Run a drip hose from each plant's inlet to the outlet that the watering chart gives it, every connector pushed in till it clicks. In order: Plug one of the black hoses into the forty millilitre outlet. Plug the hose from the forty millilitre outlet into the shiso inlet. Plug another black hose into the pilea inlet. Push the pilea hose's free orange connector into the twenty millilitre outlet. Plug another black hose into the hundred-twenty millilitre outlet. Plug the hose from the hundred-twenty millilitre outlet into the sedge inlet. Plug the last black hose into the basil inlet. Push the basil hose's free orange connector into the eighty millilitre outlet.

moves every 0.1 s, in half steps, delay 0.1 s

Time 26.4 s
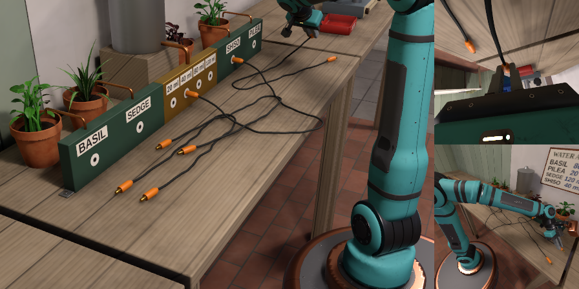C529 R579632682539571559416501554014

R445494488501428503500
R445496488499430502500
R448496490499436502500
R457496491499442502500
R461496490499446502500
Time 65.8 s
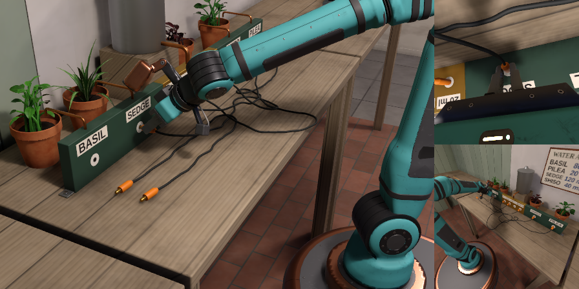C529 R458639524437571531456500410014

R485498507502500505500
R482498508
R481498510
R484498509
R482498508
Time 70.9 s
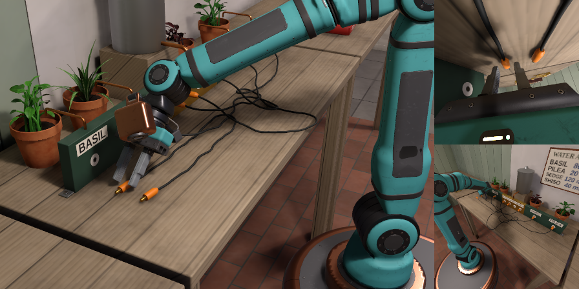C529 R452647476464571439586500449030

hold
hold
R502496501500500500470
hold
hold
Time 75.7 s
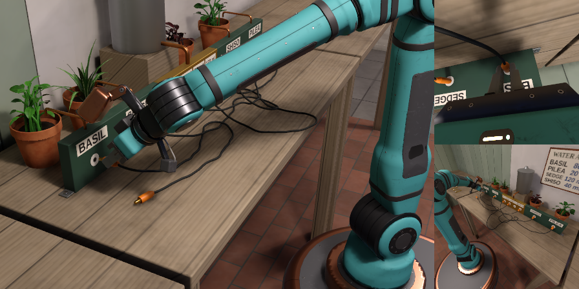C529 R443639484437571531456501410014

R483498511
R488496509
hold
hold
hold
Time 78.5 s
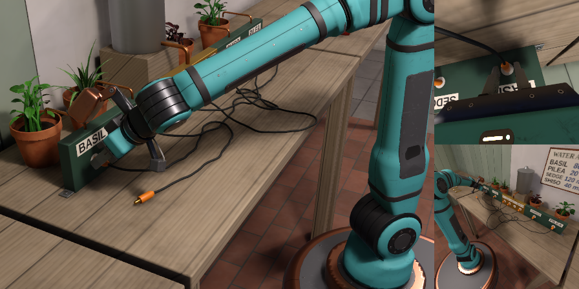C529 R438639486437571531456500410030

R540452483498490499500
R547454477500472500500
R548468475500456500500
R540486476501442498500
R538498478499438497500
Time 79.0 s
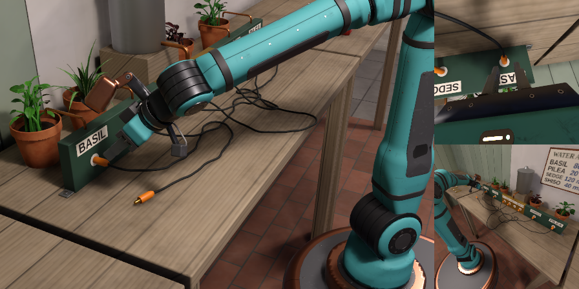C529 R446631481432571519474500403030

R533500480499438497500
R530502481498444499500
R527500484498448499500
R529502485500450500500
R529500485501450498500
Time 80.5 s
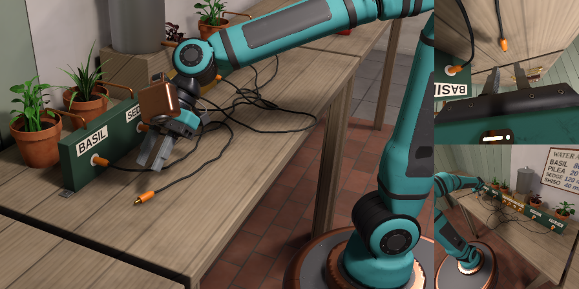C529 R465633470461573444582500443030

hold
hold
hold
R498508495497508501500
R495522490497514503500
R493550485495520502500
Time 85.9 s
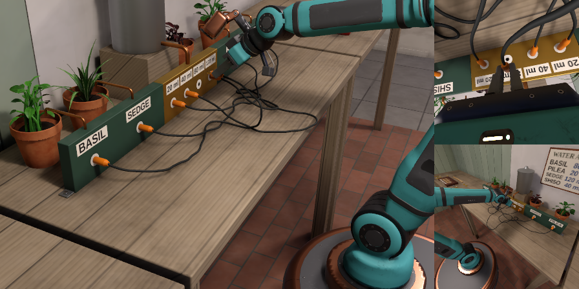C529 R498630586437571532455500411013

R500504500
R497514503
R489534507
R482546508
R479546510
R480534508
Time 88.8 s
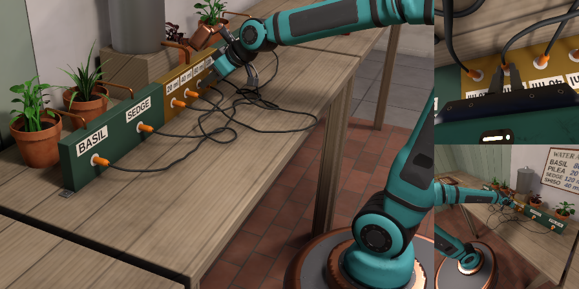C529 R489640590437572531456500410014

R479500511504500506500
hold
hold
hold
R484500509503502503500
R490498505501502503500
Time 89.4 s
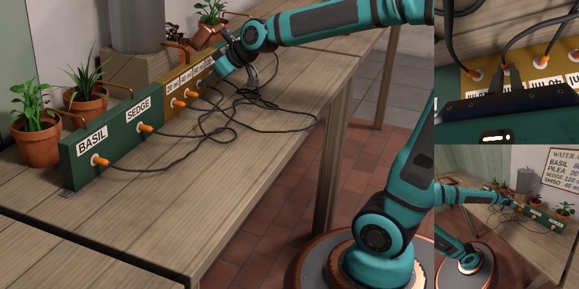C529 R489640591436571531456500410013

R497498501
R503498499500500500500
R504498499
hold
hold
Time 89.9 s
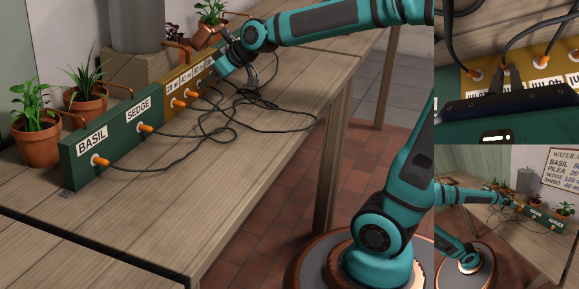C529 R489639591436571531456500410013

R503498499500500500517
R500498500
hold
hold
hold
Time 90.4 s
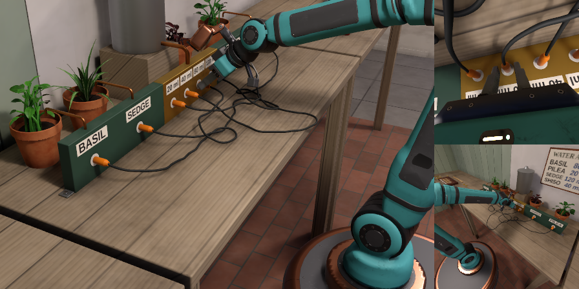C529 R489640591437571531456500410030

hold
R503498499502502501500
R503496499
R506492496
R511484493
R526468486
R542450479500500500540
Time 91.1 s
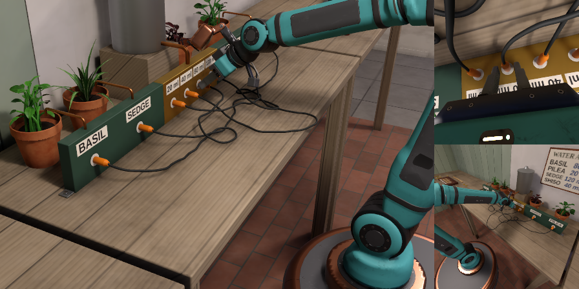C529 R490639590437571532455500410030

R562438469500500500540
R575436463500500500540
R586440457500500500540
R590444456500500500530
R586452457
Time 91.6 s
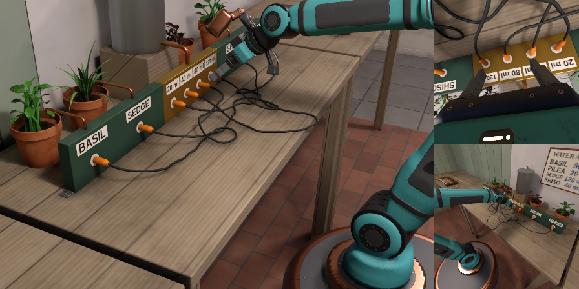C529 R503627584437570532455500410102

R575460463
R552472474
R531482486500500500500
hold
hold
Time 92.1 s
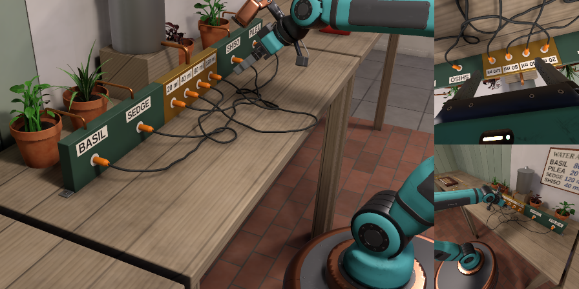C529 R518618576436570532456500410110

hold
hold
R503498499
hold
hold
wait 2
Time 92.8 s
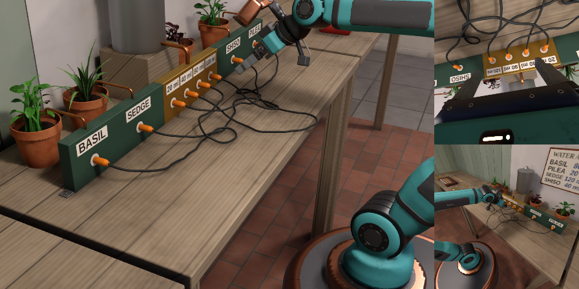C529 R519618576436570532456500410110

hold
hold
hold
hold
hold
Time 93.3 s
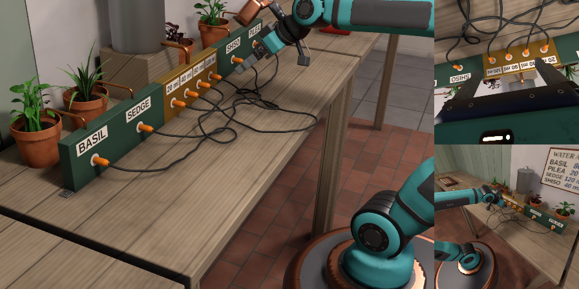C529 R519618576436570532456500410110

hold
hold
hold
hold
hold
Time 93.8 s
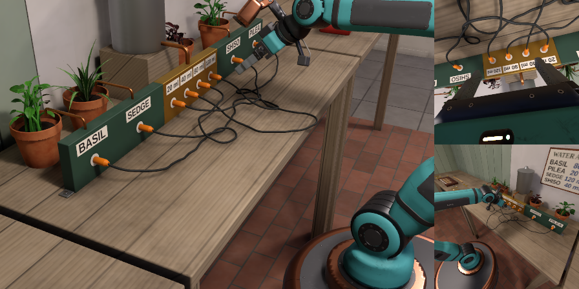C529 R519618576436570532456500410110

done
